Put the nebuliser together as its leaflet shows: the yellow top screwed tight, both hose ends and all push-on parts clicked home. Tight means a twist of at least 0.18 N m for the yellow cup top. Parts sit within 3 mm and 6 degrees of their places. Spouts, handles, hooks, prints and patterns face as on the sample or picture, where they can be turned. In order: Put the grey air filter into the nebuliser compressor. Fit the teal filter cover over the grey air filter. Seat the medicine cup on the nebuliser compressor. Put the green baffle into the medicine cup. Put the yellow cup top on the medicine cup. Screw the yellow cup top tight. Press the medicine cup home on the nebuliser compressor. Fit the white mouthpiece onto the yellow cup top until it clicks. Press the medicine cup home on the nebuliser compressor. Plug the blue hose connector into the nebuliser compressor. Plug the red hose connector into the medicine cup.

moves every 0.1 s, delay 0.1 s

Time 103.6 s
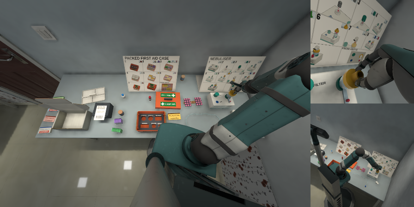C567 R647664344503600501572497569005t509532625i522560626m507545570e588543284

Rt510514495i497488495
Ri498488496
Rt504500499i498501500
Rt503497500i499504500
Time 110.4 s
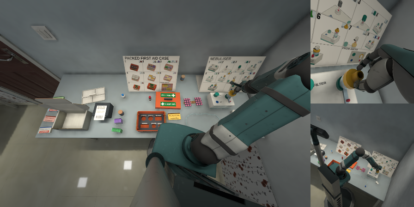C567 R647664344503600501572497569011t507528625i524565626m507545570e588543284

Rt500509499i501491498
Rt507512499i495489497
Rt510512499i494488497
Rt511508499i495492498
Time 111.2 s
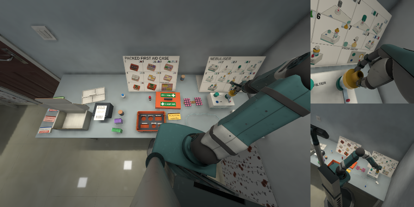C567 R647664344503600501572497569003t506534625i525559625m507545570e588543284

Rt512512496i495490496
Ri495489496
Rt510513496
Rt509514495
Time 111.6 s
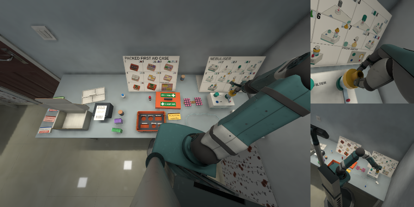C567 R647664344503600501572497569007t512531625i518562626m507545570e588543284

Rt504499499i498502500
Rt503496500i499505500
Rt501496500
Rt496498500i504503500
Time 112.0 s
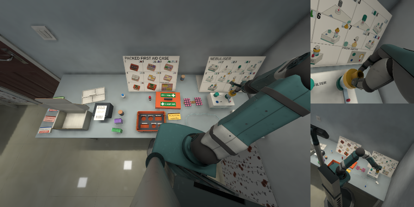C567 R647664344503600501572497569011t517529624i515565626m507545570e588543284

Rt489501500i509499500
Rt486505500i513495500
Rt488507500i511494500
Rt496508499i504492499
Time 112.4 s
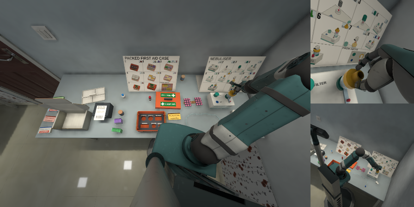C567 R647664344503600501572497569009t504530625i527563626m507545570e588543284

Rt505511499i497490498
Rt510513498i494487496
Rt511508499i494491497
Rt511508499
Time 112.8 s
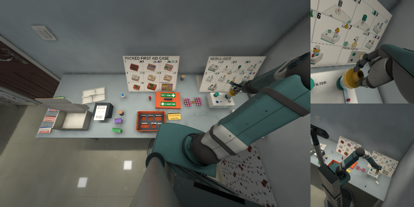C567 R647664344503600501572497569000t503536624i528556625m507545570e588543284

hold
Rt511509497i495491496
Rt512510497i495491496
Rt512511496i495491496
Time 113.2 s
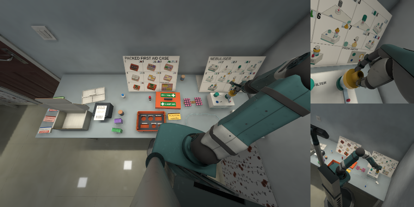C567 R647664344503600501572497569003t507533625i524559626m507545570e588543284

Rt511512496i495489496
Rt510513496i496488496
hold
Rt504500499i498501499
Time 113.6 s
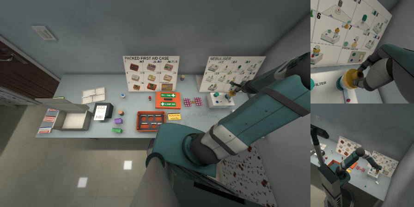C567 R647664344503600501572497569007t514531625i517562626m507545570e588543284

Rt503497499i499504499
R500500500t502496499i499505499
Rt498497500i501503500
Rt491499500i507501500
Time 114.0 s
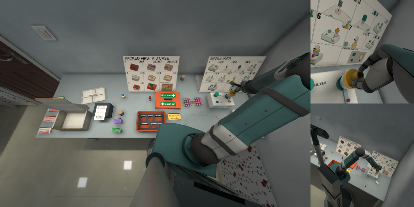C567 R647664344503600501572497569013t517528624i515566625m507545570e588543284

Rt486504500i512497500
Rt487507500i513494500
Rt493508500i507493500
Rt502510500i500491499
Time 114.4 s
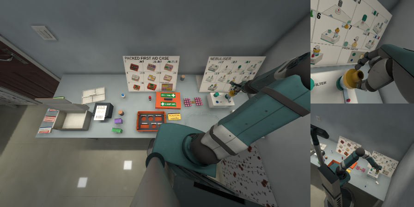C567 R647664344503600501572497569007t502531624i529562625m507545570e588543284

Rt508512498i494488497
Rt510512498i494487497
Rt511508499i495492498
Ri495492497
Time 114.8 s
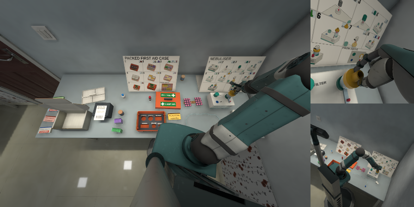C567 R647664344503600501572497569000t503536624i527556625m507545570e588543284

Rt512508498i495492496
Rt512510497i495491496
Rt512511496i494491496
Rt512512496
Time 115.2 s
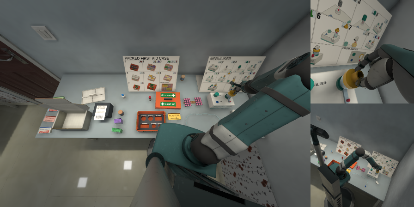C567 R647664344503600501572497569004t507533625i523559626m507545570e588543284

Ri495489496
Rt510514496
hold
Rt507499500i498503500
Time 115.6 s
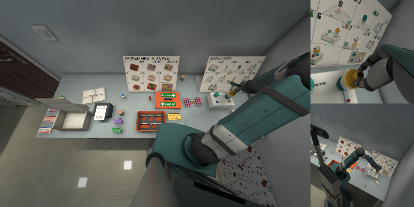C567 R647665344503600501572497569007t511531625i516561626m507545570e588543284

Rt507496500i499506500
Rt505496500
Rt496498499i505502499
Rt488502500i510498500
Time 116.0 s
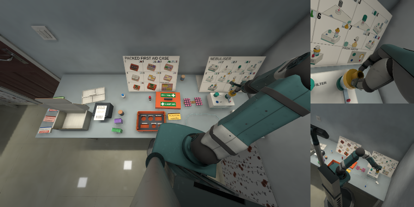C567 R647664344503600501572497569013t516527625i516566626m507545570e588543284

Rt486506500i513495500
Rt490507500i510493500
Rt498509499i503492499
Rt506511499i496489498
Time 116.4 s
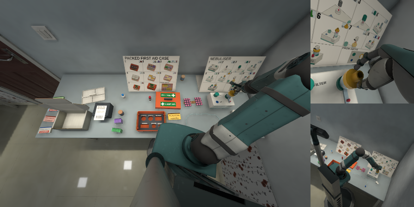C567 R647664344503600501572497569005t502533625i530561626m507545570e588543284

Rt510512498i493487496
Rt511508499i495491497
Ri495492497
Rt511508498
Rt512509497i495492496
Rt513509497i494492496
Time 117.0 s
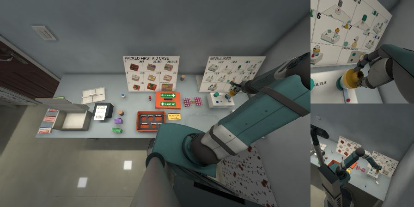C567 R647664344503600501572497569001t504535624i526557625m507545570e588543284

Rt514510497i494491496
R501500499t515511497i495491496
Ri496490496
Rt515513497
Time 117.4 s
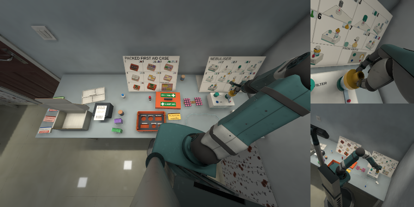C567 R647665344503600501572497569004t504533623i520559625m507545570e588543284

Rt510511497i499490497
Rt505503498i500497499
Rt501488502i498512503
Rt501487502i498513502
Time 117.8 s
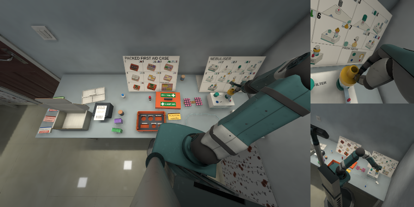C567 R647665344503600501572497569000t516540622i517554623m507545570e588543284

hold
Ri500504500
Rt499498500
hold
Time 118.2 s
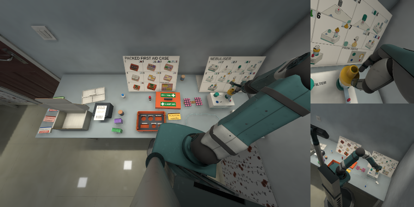C567 R647665344503600501572497569014t517527624i515567625m507545570e588543284

Rt499500500m500500501
Rt499500500m500499504
hold
Rt499495500i500505500
hold
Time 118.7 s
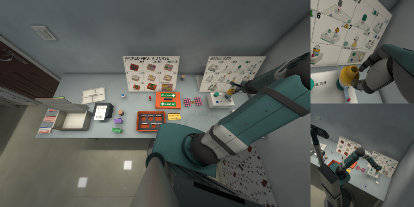C567 R647665344503600501572497569014t516527624i515567625m507544574e588543284

R499499501
R496499503500499501500
R494499506499499501500
R493499507499498501500
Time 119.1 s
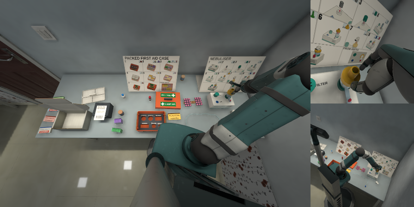C567 R646664345502600501572498570021t515522624i515572625m507544574e588543284

R493500507499499502500
R495500504
hold
hold
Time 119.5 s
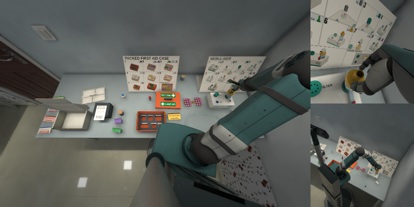C567 R644664347500600500571500571021t515522624i515572625m507544574e587543285

hold
R500500501t500504500i500496500
hold
Rt500504500i500496500
Rt500503500i500496500
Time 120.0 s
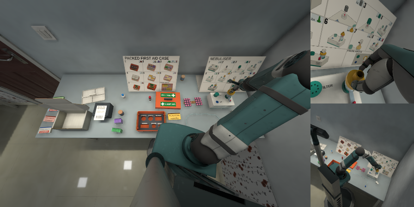C567 R644664347500600500571500571015t515526624i515568625m507544574e587543285

Rt500503500i500496500
Rt500503500i500496500
Rt500503500i500495500
Rt500503500i500495500
R502500498t500499500i500499500
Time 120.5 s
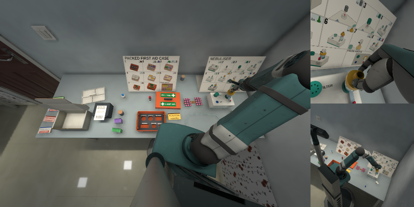C567 R644664347500600500571500571010t515529624i515564626m507544574e587543285

R504500496t500504499i500496498m500500499
R505500495500501500500t500508498i501493497m500500497
R505501495500502500500t501511497i502491497
R505501495i501492498m500500497
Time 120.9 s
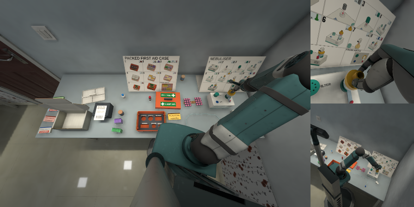C567 R645664346500600500571500570009t515529624i515562625m507544573e587543285

R505501495500501500500m500500497
Rt501509498i501491498m500500497
Rm500500497
hold
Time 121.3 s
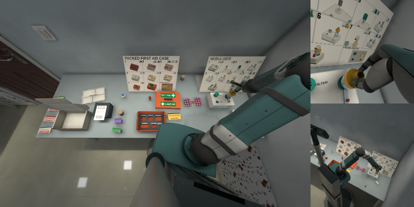C567 R647665344500600500573500569008t515530624i515562625m507544569e588543284

Rm500500497
Rt500506499i501493498
Rt500502499i500498499m500500501
Rt500499500i500501500
Rt500497500i500503500
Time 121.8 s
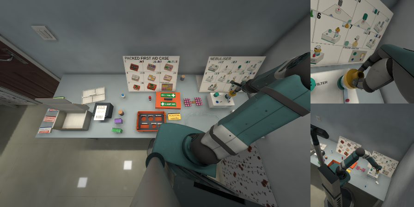C567 R647665344500600500573500569008t515530624i515562625m507544566e588543284

Rt500495500i500505500
Rt500483500i500519500m500500502
Rt500484500i500519500
Ri500513500m499499505
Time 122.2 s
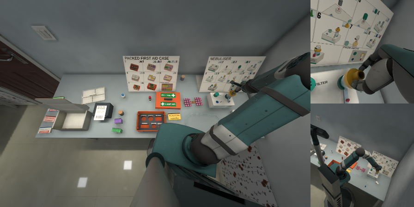C567 R647665344500600500573500569020t515522624i515571626m507544568e588543284

Rt500495500
Rm500500504
Rm500500502
hold
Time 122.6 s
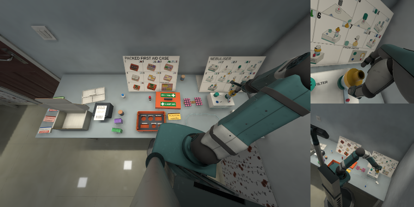C567 R647665344500600500573500569038t515510624i515583626m506544574e588543284

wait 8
R500501500
R500505500499499499500
R500510500499497498500
R500512500499497498500
R500511500498497499500
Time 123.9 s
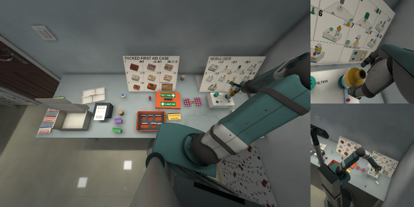C567 R647667344501600499571500570038t515510624i515583626m506543574e589544285

R500507500
hold
hold
R499501499t500505500i500495500
hold
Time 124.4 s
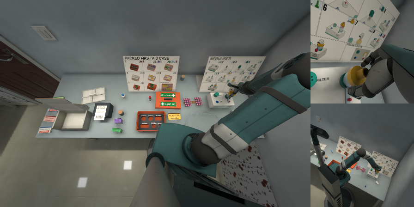C567 R647670344503600497569500572038t515510624i515583626m506543574e591546287

Rt500505500i500495500
R499502500500500500500t500504500i500495500
Rt500504500i500495500
Rt500499500i500499500
Rt501508499i501490498m500500499
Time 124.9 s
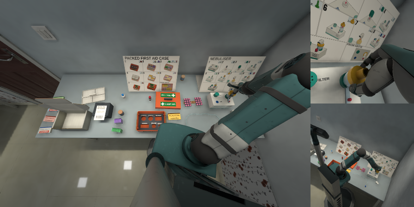C567 R647670344503600498569500572029t515516624i515577626m506543573e591546287

Rt501518497i502480496m500500497
Rt502526494i503474493m500500497
R499502499m500500497
Rt501526494i503473493m500500497
R500502499m500500497
R500502499501502501500m500500497
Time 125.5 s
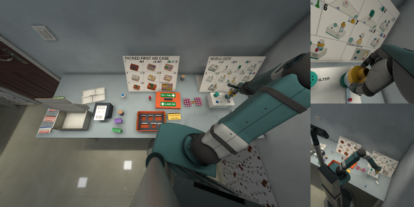C567 R647670344503600498569500572026t516518624i515575625m506543569e591546287

R500502499502504502500
R500502499503506503500t502526494m500500497
R500502499503507504500
R500502498503507504500
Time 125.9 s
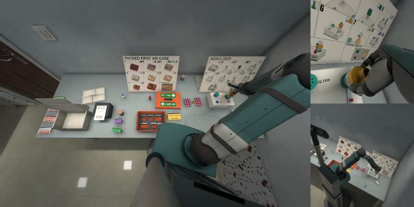C567 R647670344500600500573499568026t514518624i515575625m506543566e591546287

R500502498504507503500t504526494m500501498
R500502498504507503500
R500502498504507503500
R500503498503506503500
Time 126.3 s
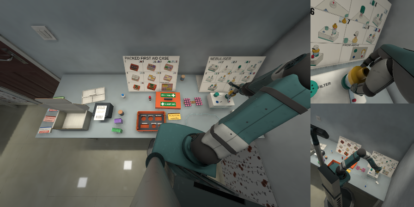C567 R647670344496600506579499561026t512518624i515575625m506544563e591546286

R500502498502505502500
Rt508526494m500501500
R500503498501502501500
hold
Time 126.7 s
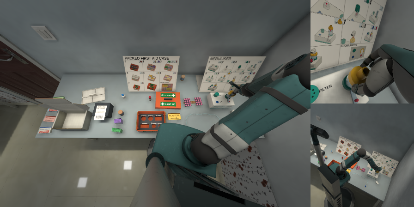C567 R647670344494599510583499556026t511519624i516575625m506545563e591546286

Rt510526494
hold
hold
R500502498501502501500
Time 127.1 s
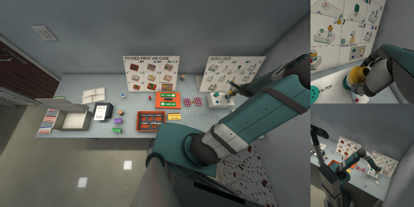C567 R647670344494599511583499555027t512518624i516575625m506545563e591546286

R500502498502504502500
R500502498502504502500
R500502498502504502500
hold
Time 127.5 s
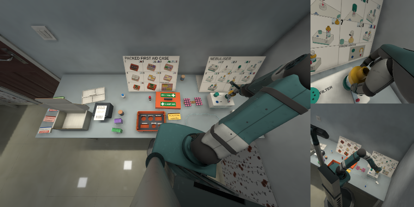C567 R647670344493599513585499552027t513518624i516575625m506545563e591546286

hold
hold
R500502499498497499500
R500501499496494498500t509526494i502474493
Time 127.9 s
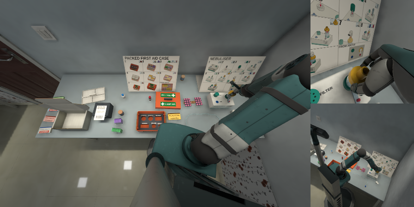C567 R647670344492599514586499551027t513519624i516575625m506545563e591546286

R499501500495492497500
R499501500495492497500
R499501500495492497500
R499501500495492497500
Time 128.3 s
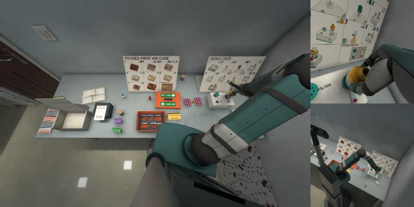C567 R647670344496600507580499560027t517518624i514575625m506545563e591546286

R499501500495492497500t503526494
R499501500495492497500
R499502500497495498500
R499501500499498499500t499526493
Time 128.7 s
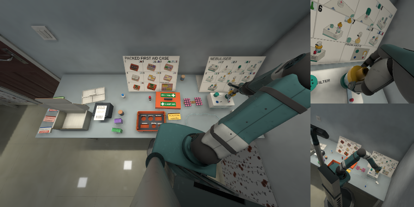C567 R647670344501600500572500569027t520518624i514575625m506545563e591546286

hold
hold
hold
Rt498520495i504478495
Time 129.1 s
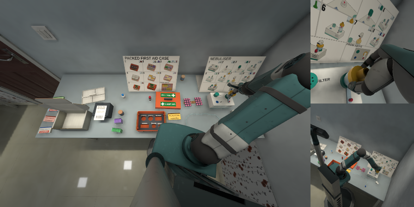C567 R647670344502600499571500571026t519519624i514575625m506545563e591546286

Rt497517497i503481497
R500501500499499500500t497514497i503484497
R500501500498497499500t497513498i502485498
R499501500498497498500t498512498i502486498
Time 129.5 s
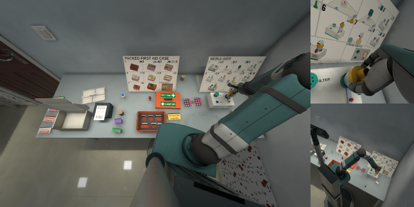C567 R647670344502600498570500571027t517518624i514576625m506545563e591546287

R499501500499497498500t499511498i502487498
R500501500499498499500t499510498i502488498
hold
Rt499510499i501489499
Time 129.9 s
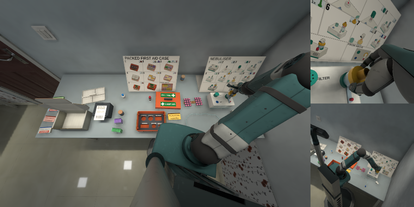C567 R647670344504600497567499574028t516518624i515576625m506545563e591546287

Rt499510499
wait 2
Rt500507499i501492499
Rt500502500i500497500
Rt500499500i500501500
Rt500497500i500503500
Rt500495500i500505500
Rt499492500i500509500m500499505
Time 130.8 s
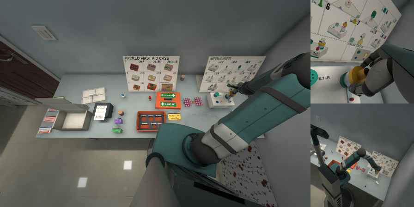C567 R647670344504600496567500574031t516515624i515578626m506545563e591546287

Rt499494500i500506500m500498507
R500500500t500497500m500498507
Rm500500503
Rm500500503
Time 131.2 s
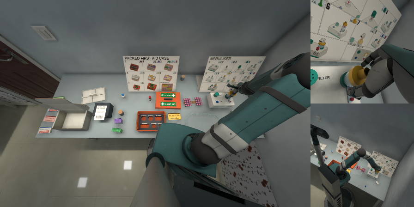C567 R647670344504600496567500574041t515509624i515585626m506543569e591546287

Rm500500504
Rm500500505
R499500500m500501505
R500495499500501501500m500501506
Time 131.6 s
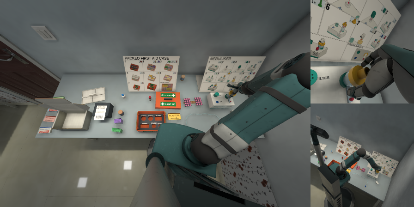C567 R647670344504600497567499574041t516508624i515585626m506543572e591546287

R501490497501502501500
R503490495502505502500
R504494492503507503500m500500498
R505497491503508503500m500500497
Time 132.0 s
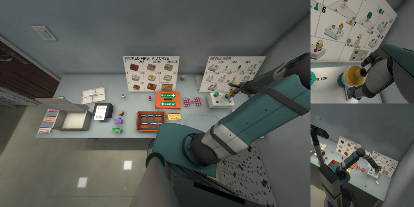C567 R647667343503600498570500571041t516508624i515585626m506544578e589544285

R505499491503508503500
R505500491503508503500
R505500490503508502500
R503500490504508502500
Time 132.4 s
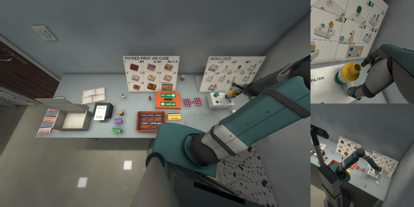C567 R649666339498600502578500562041t516508624i515585626m506544575e590543282

R501501491504508503500
R498503490504508503500
R496504490504507502500
R493505490504507502500
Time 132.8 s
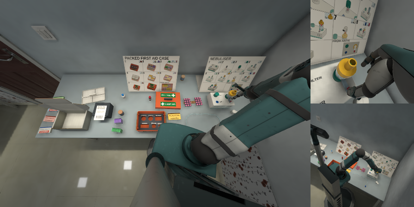C567 R649667336495599509585500552041t516508624i515585626m506544575e590543281

R490507490504507503500
R487509490505507503500
R487510491505507502500
R486514493504505502500
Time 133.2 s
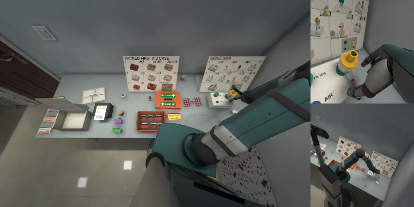C567 R645669332493598516590500543041t516508624i515585626m506544575e590542280

R486519497503503502500
R489519501
R492516503
R496509502500499500500
